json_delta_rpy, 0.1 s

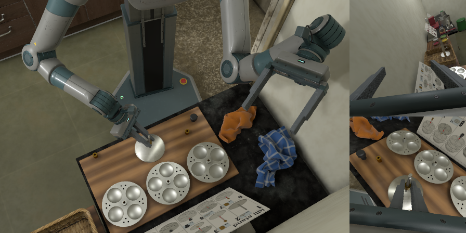R 487 -178 85, 43 50 -75, 75 -66 0, 17. L 706 77 600, 56 -77 -29, -81 -44 -40, 128. Camera 973 -291 1355, -40 17 -90, 31 95 4

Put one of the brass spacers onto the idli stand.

{"right": {"position": {"x": 0.3, "y": 0.0, "z": -8.6}, "grip": 0.00}}
